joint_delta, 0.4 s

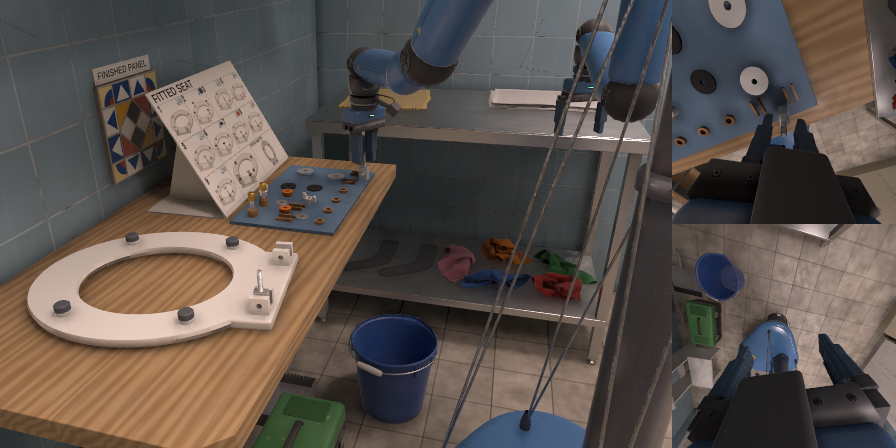R joints 50 -8 118 0 -110 -15, 270 -443 112, 0 0 -100, -57 -82 0, 94. L joints -23 34 52 0 -86 20, 586 -2 66, 1 0 -100, -6 -100 0, 32. Torso joints 831. Base. Camera -369 936 509, 68 -60 -42, -67 -74 -2

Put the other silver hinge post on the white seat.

L500501499500500500468 B500500500
